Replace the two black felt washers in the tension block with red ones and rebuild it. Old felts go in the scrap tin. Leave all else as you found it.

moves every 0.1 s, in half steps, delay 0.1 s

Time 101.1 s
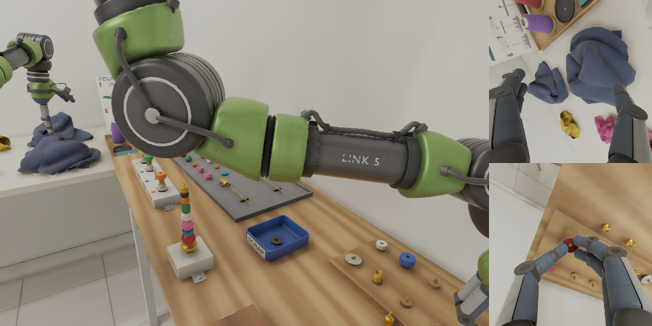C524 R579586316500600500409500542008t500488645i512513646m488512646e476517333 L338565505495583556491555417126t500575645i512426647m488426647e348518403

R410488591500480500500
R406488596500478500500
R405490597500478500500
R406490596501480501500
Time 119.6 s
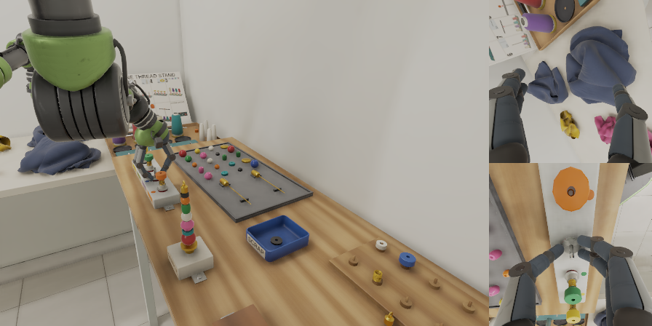C524 R438590440498600499417497445027t500477645i512521646m488521646e448520348 L338565506495583556491555417126t500575645i512426647m488426647e348518403

R501480499i500501500
R501458499
R504438496
R518430489500502500500
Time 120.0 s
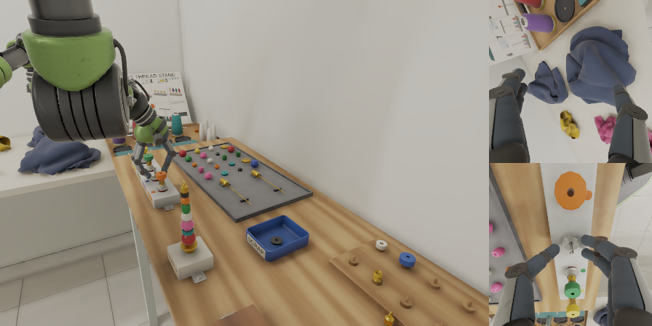C524 R438585440498600499417497445032t500475646i512524646m488524646e448520348 L338565506495583556491555417126t500575645i512426647m488426647e348518403

R538436478500504500500
R572456462500508500500
R601476448500512500500
R618494437499516501500
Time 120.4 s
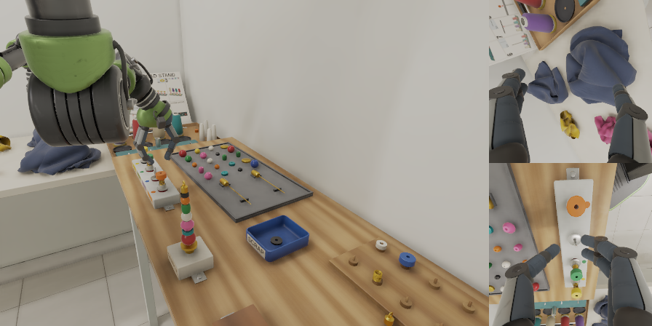C524 R445575436498600499415497447032t500475646i512524646m488524646e450520341 L338565506495583556491555417126t500575645i512426647m488426647e348518403

R624500434499518501500
R624504434499518501500
R623504435500516500500
R623504435500516500500
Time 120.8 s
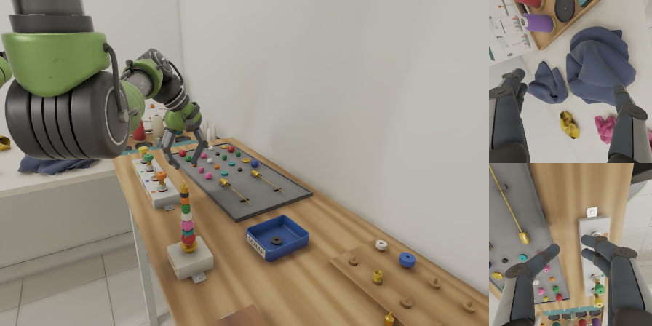C524 R467575425496600499410496456031t500475646i512524646m488524646e451520331 L338565506495583556491555417126t500575645i512426647m488426647e348518403

R624504437500516500500
R625506435499516499500
R625506435499516499500
R624506434499516499500
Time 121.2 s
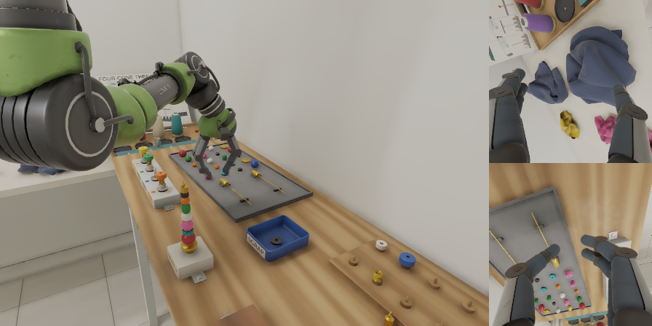C524 R489576414495600499406495465031t500475646i512524646m488524646e448520327 L338565506495583556491555417126t500575645i512426647m488426647e348518403

R624506434500516500500
R625506435499516501500
R625506435500516500500
R626506438499516499500
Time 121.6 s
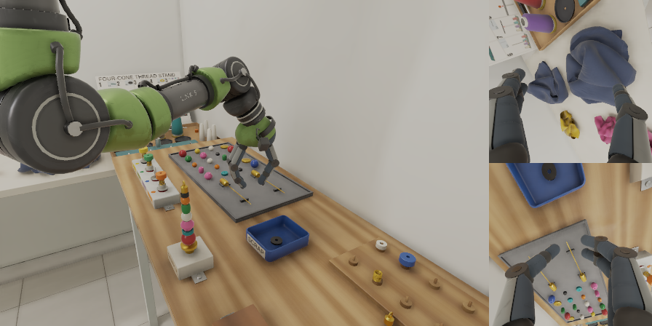C524 R510577403493600499404493474031t500475646i512524646m488524646e447520330 L338565506495583556491555417126t500575645i512426647m488426647e348518403

R625508435499516499500
R626506438499516501500
R625506435499518501500
R625504435500518500500
